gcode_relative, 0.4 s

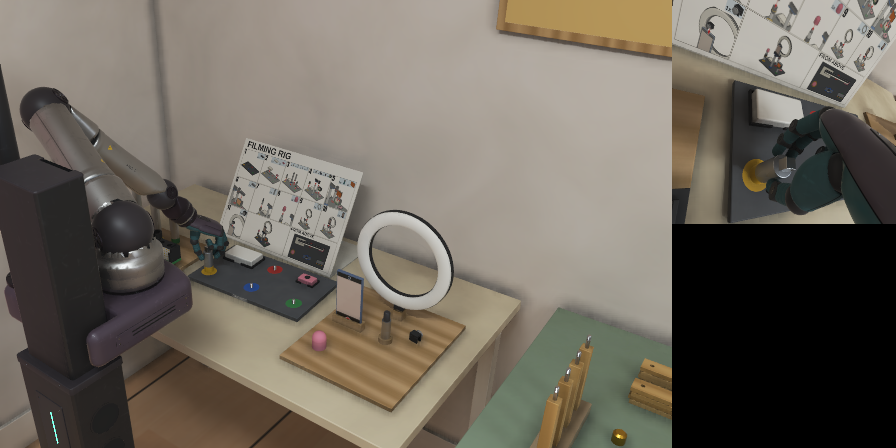R 457 190 810, -2 -1 -100, 90 -43 -1, 24, tips 15 27 124, 24 66 125, 6 65 125, -10 40 66, -21 39 59. Base. Camera -679 -1016 1781, 72 50 -47, 58 -81 2

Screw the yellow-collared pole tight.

G91 G1 X1.0 Y2.1 Z0.6 A0.4 B-0.1 C18.5 S4.6
M100 (thumb) 1.1 4.4 -1.5
M100 (index) -0.6 -0.3 0.0
M100 (middle) 0.0 -2.1 -0.9
